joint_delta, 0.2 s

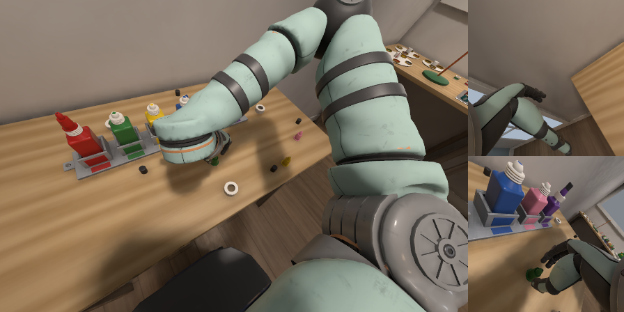R joints 121 57 -100 136 -137 128 -55, 412 -184 40, 0 0 -100, 34 -94 0, 31, tips 12 18 104, 18 61 105, 3 61 105. L joints 117 115 -61 120 131 -112 88, 441 388 284, 0 0 -100, -95 -30 0, 81, tips 13 10 103, 18 -89 104, 3 -90 105. Torso joints 119. Base. Camera 216 -46 406, 38 -41 -83, -53 -83 17

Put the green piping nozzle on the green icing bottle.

R479489490497481490519488t500508500i500492500m500493500 B500500500
